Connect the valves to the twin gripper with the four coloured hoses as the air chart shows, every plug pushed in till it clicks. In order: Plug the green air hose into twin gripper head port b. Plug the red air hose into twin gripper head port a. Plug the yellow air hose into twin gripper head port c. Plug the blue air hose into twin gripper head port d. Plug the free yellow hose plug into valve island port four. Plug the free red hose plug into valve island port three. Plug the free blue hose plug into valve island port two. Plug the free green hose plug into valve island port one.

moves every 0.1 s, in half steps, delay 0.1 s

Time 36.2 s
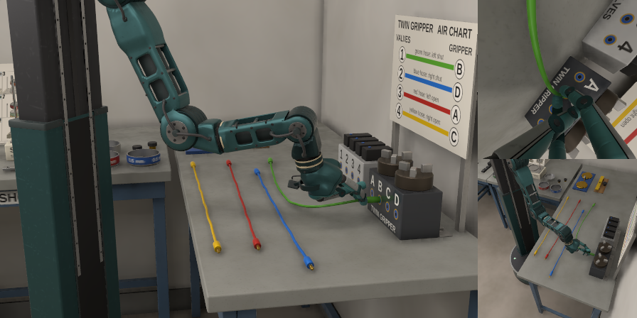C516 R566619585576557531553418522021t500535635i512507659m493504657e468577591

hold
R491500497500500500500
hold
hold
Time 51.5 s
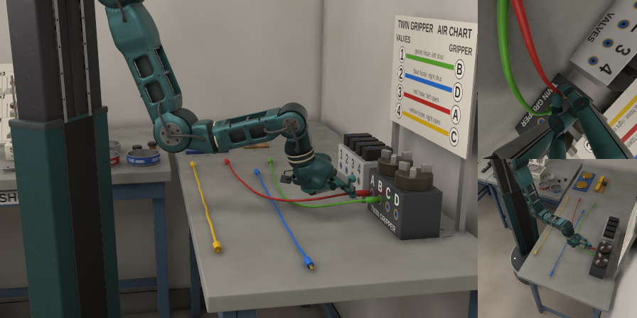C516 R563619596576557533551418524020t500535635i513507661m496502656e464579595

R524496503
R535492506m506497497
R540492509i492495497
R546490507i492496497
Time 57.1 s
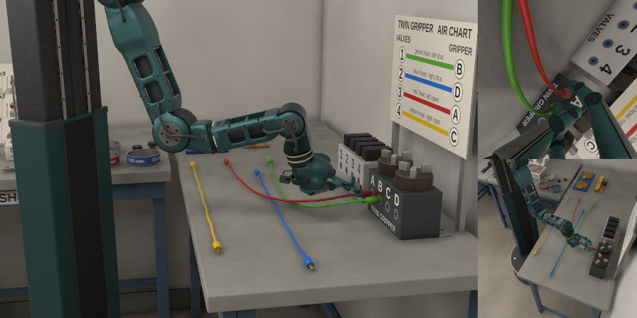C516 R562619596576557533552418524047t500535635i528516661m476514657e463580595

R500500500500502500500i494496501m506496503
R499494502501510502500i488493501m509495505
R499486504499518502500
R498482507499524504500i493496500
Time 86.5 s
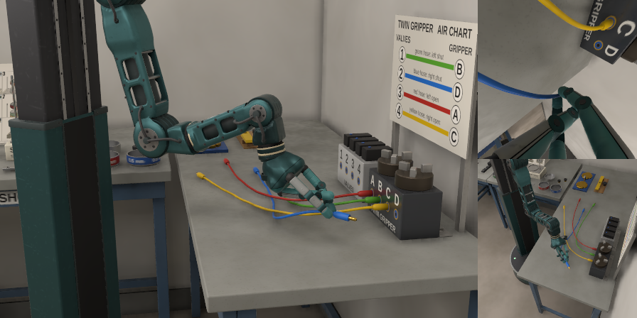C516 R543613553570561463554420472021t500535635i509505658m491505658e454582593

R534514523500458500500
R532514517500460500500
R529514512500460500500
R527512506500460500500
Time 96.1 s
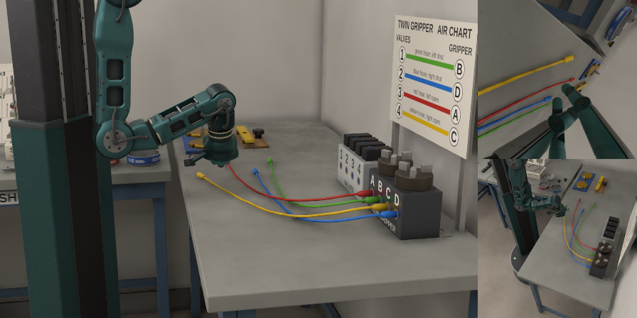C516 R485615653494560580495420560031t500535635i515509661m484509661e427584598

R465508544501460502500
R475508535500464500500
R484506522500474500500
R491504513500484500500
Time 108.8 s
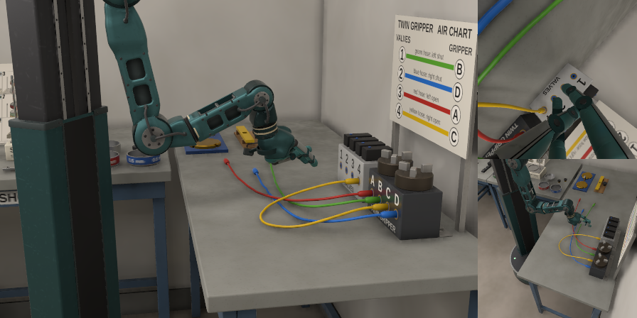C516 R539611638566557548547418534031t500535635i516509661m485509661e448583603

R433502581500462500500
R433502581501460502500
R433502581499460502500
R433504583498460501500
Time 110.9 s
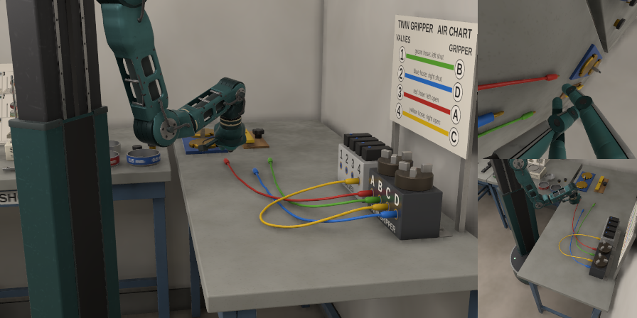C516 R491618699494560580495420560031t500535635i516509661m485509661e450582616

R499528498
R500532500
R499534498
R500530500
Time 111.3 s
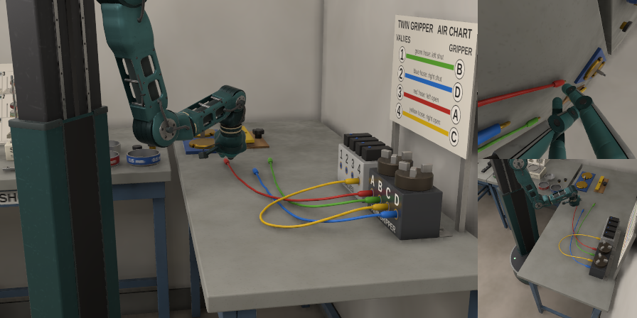C516 R491624698494560579495420560031t500535635i516509661m485509661e449582615

R500522500
R500516500
R499512498
hold
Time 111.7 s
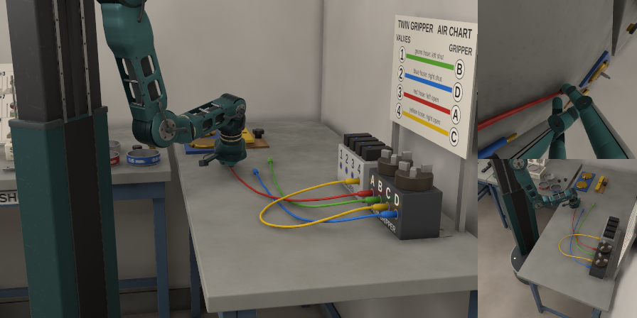C516 R491629698494560579495420560031t500535635i516509661m485509661e449582615

R500502500
hold
hold
Ri506503500m494503500
Ri501501499m496502500
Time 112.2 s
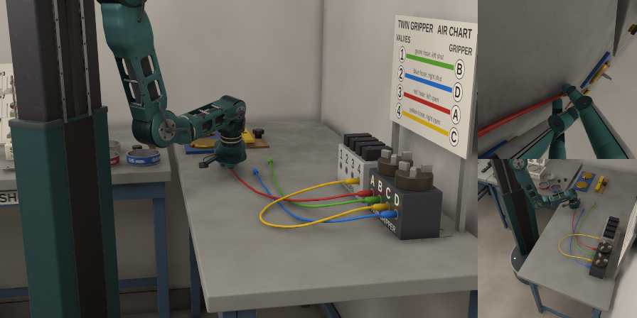C516 R491630698494561579495420560031t500535635i516509661m485509661e449582615

Ri492495497m506497498
Ri486492495m514492495
Ri486492494m514492495
Ri487492494m511493495
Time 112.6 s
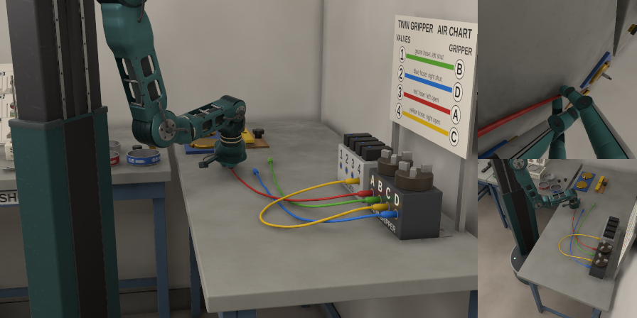C516 R491630698494560579495420560023t500535635i510506658m490506659e449582615

Ri487492493m513492493
hold
hold
Ri488493494m512493494
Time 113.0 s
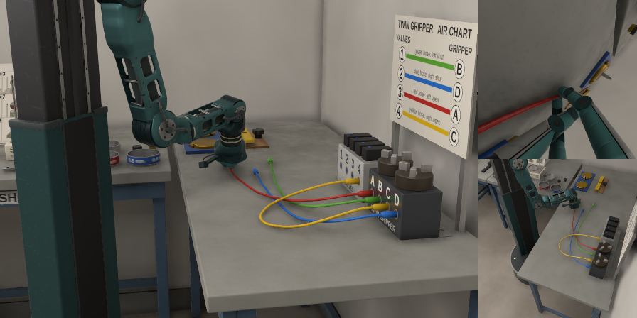C516 R491630698494560579495420560021t500535635i509505658m491505658e449582615

R499498498501504502500
R499494498501510502500
R501480496500518500500
R505464488499528498500
R513454469500536500500
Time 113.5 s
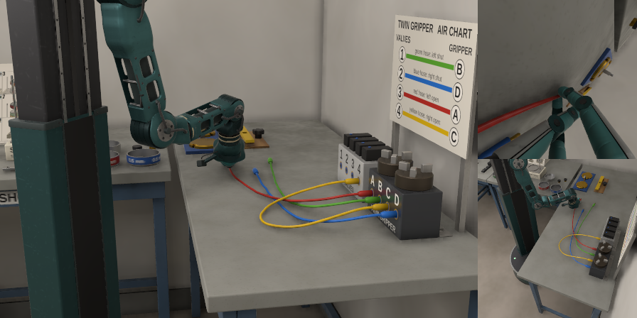C516 R491628698499560580500420560021t500535635i509505658m491505658e448583614

R530450447500538500500
R544454430500540500500
R552464424500540500500
R555474420500540500500
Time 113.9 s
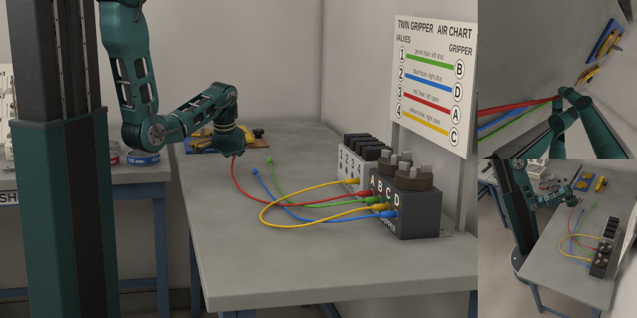C516 R497618688520561577516420559021t500535635i509505658m491505658e443584608

R558480417500540500500
R558484417502540499500
R556490418500538500500
R559494419500540500500
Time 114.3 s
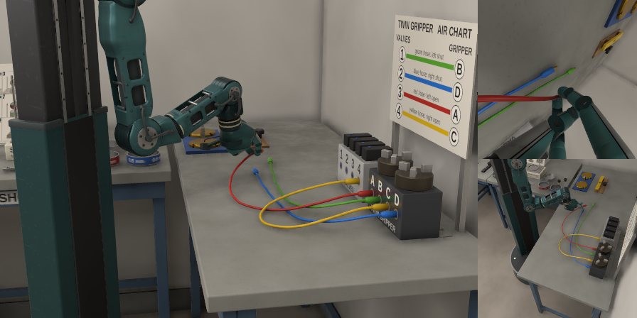C516 R509614671541560568532420551021t500535635i509505658m491505658e440584604

R561498421500540500500
R562502422499540498500
R564504422499540498500
R566508423500540500500
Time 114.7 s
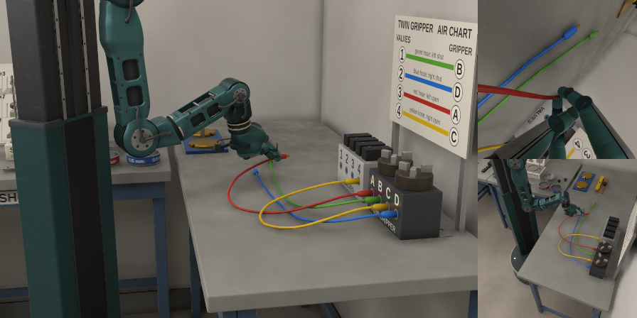C516 R522613653558560555545420540021t500535635i509505658m491505658e439584602

R567512425500540500500
R566514434498540501500
R565518445498540501500
R557518462500540500500
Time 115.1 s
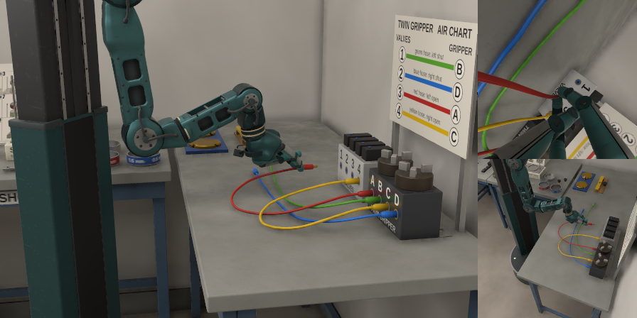C516 R536616637571560536554420526021t500535635i508505658m491505658e444584603

R546516480499536498500
R531510493499530498500
R519506500500520500500
R509504501500510500500
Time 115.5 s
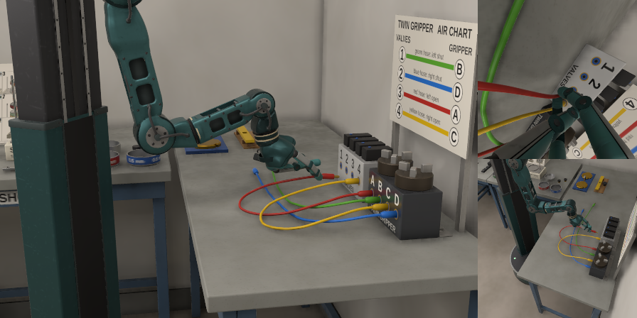C516 R547619631578560517559420512021t500535635i508505658m491505658e450583605

R502500501500504500500
hold
hold
hold
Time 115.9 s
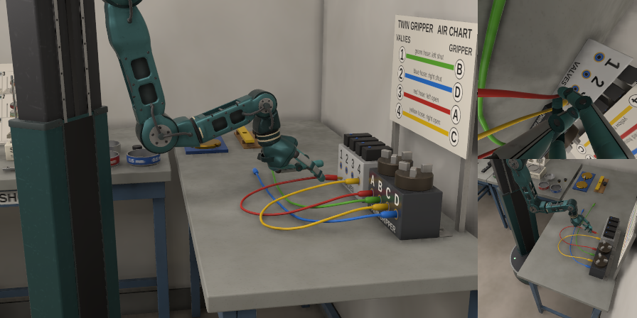C516 R548619631579560513559420509021t500535635i508505658m491505658e451583606

hold
hold
R506500500499498496500
R513502502500496494500
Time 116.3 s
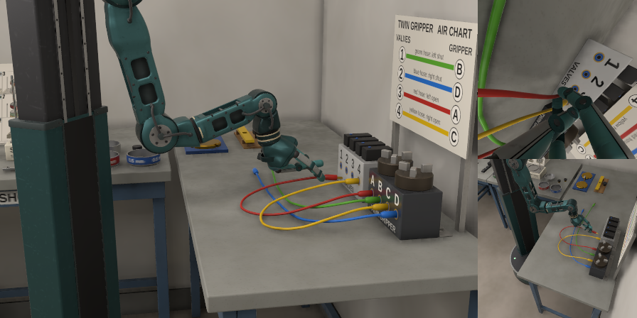C516 R548619631579560513559420509021t500535635i508505658m491505658e451583606

R517502501502496493500
R520500502502496493500
R518500503
R517500501499498498500
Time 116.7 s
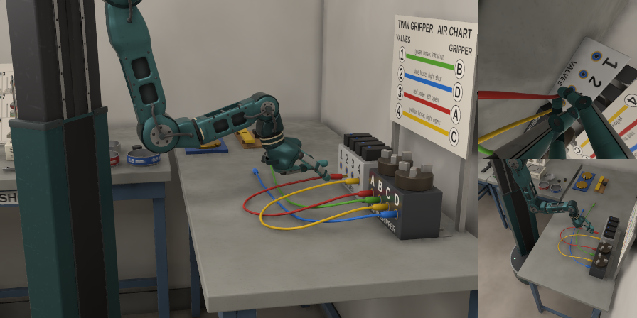C516 R552619632581556516555417510021t500535635i508505658m491505658e452583606

R515500502
R513500502
R513498502
R515498502
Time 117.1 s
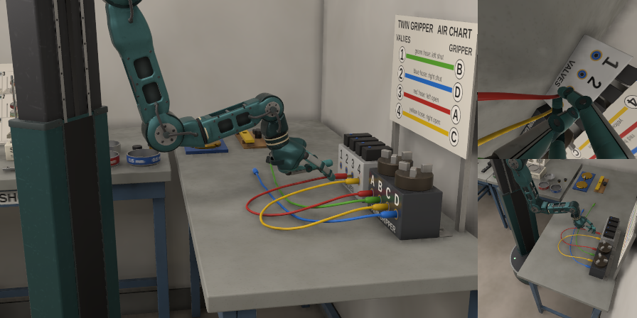C516 R555619632582555516555417510021t500535635i508505658m491505658e454582606

R518500503
R520498504
R518498503
hold
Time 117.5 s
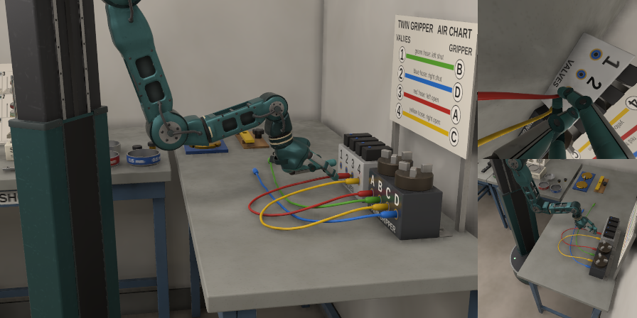C516 R557619633582556516555417510020t500535635i508505657m491505658e457581607

hold
hold
R518494503
R528494504m513493494
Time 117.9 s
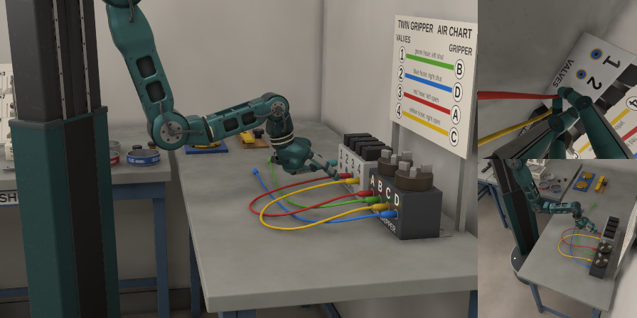C516 R557619633581556516555417511020t500535635i508505657m491505658e458581607

R533492505501500498500
R537492505
R540492507
R540490507
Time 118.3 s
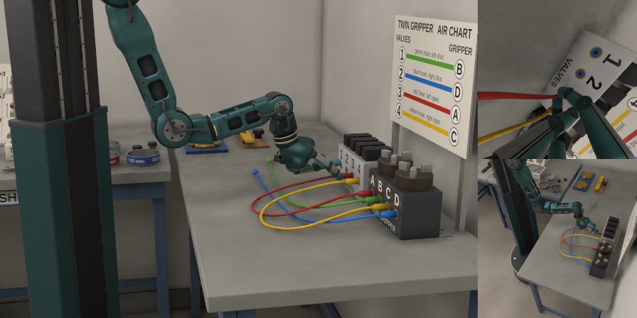C516 R559619633581557516556418511020t500535635i508505657m491505658e460580608

R542490508
Ri491495496
R536490508
R529492506
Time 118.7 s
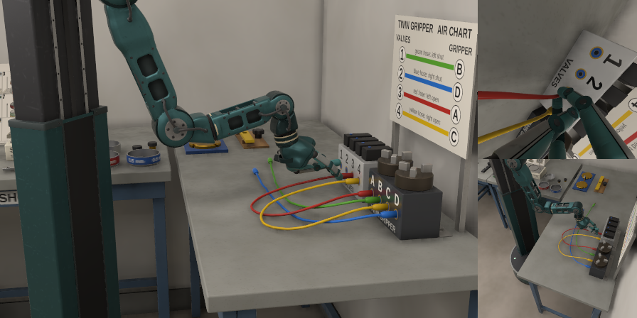C516 R559619633580558516557418511020t500535635i508505657m491505658e462580608

R514494504
R499498502
R488500502
R481500500m512493494
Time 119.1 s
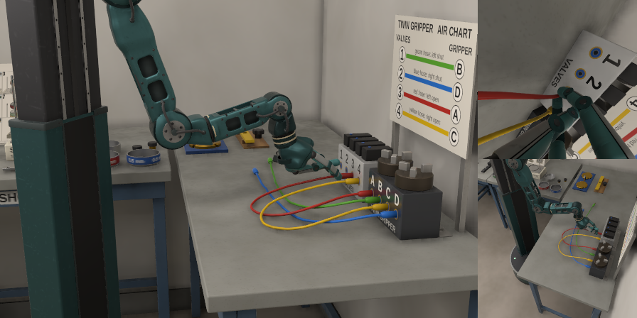C516 R559619633581556516555417510020t500535635i508505658m491505658e459581607

R485500498
R489500497
hold
hold
Ri506503500m494503500
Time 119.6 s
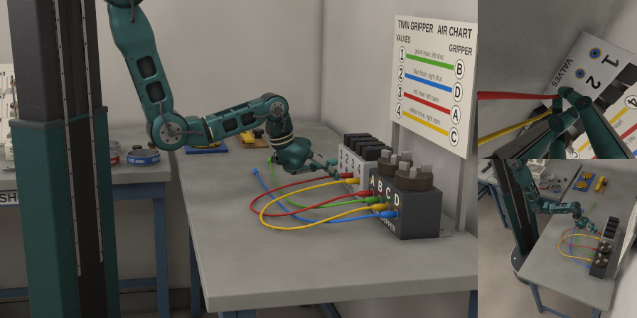C516 R558619633582555516554416510021t500535635i509505658m491505659e457582607

hold
Ri506503500m494503500
Ri506503500m494503500
Ri506503500m494503500
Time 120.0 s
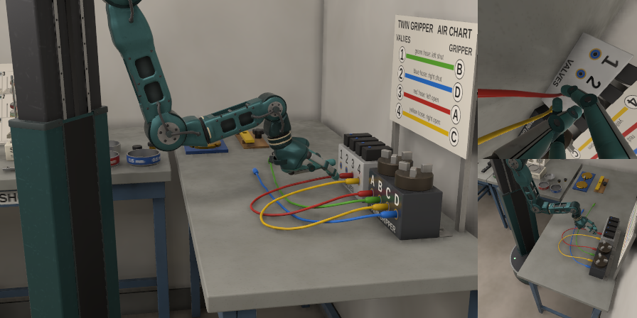C516 R556619633582555516554417510030t500535635i515508658m485508658e456582607

Ri506503500m494503500
Ri506503499m494503499
Ri506503499m494503499
Ri504502499
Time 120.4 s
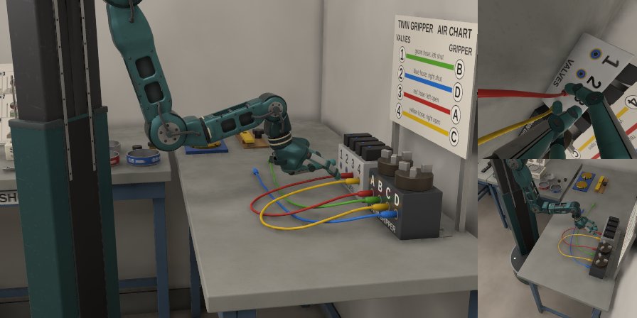C516 R556619633582555516554417510039t500535635i521512657m479512658e456582607

Ri500500498m499501498
Ri498499498m501499498
Ri497498498m502499498
Ri495497504m505497503
R498496499500494500500i494497506m507496506
